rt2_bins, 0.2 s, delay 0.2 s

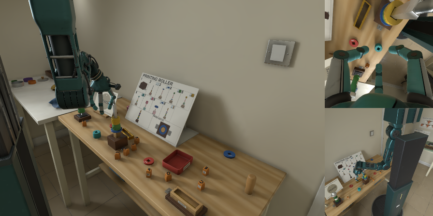R 212 316 948, -3 -2 -100, -96 -28 3, 55, tips 0 -36 152, 31 18 152, -31 18 152. Base. Camera 77 -596 1351, 41 82 -41, 90 -44 2

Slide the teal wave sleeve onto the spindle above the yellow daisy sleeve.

0 112 135 99 135 131 123 159 128 128 128 128 128 128 128 128 128 128 128 128
